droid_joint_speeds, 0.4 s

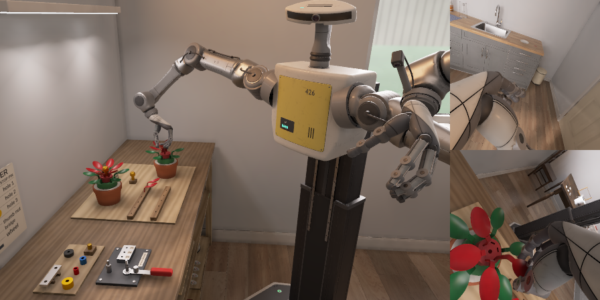R joints 39 102 -102 65 -31 81 -30, 281 -701 189, 30 23 -93, -82 56 -13, 14, tips 15 31 136, 26 75 136, 6 48 125, -11 67 132. L joints 1 75 48 130 -114 100 -72, 457 450 548, 68 -37 -63, -37 -92 13, 104, tips 9 10 133, 25 -112 135, 6 -113 135, -11 -113 131. Torso joints 832. Base. Camera 986 729 785, -56 -74 -37, -80 60 2

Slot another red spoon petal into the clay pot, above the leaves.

[-0.02, -0.02, 0.00, -0.01, 0.01, -0.02, -0.01, 1.00, 0.000, 0.000, 0.000, 0.000, 0.000, 0.000, 0.000, 0.000, 0.000, 0.000, 0.000, 0.000, 0.00, 0.00, 0.00, 0.00, 0.00, 0.00, 0.00, 0.00, 0.000, 0.000, 0.000, 0.000, 0.000, 0.000, 0.000, 0.000, 0.000, 0.000, 0.000, 0.000, 0.000, 0.000, 0.000, 0.000]
